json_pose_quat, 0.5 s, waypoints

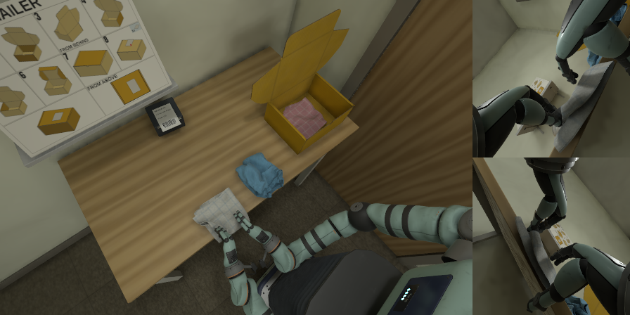R 472 32 -6, 88 -12 -45, 47 25 85, 75, tips 13 -5 105, 18 83 105, 3 82 105. L 497 126 22, 88 -12 -45, -39 37 -85, 0, tips 13 -33 106, 18 -45 106, 5 -43 108. Base. Camera 384 190 897, 28 -31 -91, -70 -72 3
{"right": {"position": [0.472, 0.032, -0.006], "rotation": [0.445, 0.546, 0.653, 0.278], "gripper": 0.075, "thumb": [0.013, -0.005, 0.105], "index": [0.018, 0.083, 0.105], "middle": [0.003, 0.082, 0.105]}, "left": {"position": [0.497, 0.126, 0.022], "rotation": [0.402, -0.453, 0.722, -0.335], "gripper": 0.000, "thumb": [0.013, -0.033, 0.106], "index": [0.018, -0.045, 0.106], "middle": [0.005, -0.043, 0.108]}, "base": [0.000, 0.000, 0.000]}

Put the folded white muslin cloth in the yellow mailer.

{"right": {"position": [0.472, 0.032, -0.007], "gripper": 0.074, "thumb": [0.013, -0.004, 0.104], "middle": [0.003, 0.083, 0.105]}, "left": {"position": [0.497, 0.126, 0.018], "thumb": [0.014, -0.055, 0.098], "index": [0.017, -0.032, 0.101], "middle": [0.004, -0.033, 0.102]}}
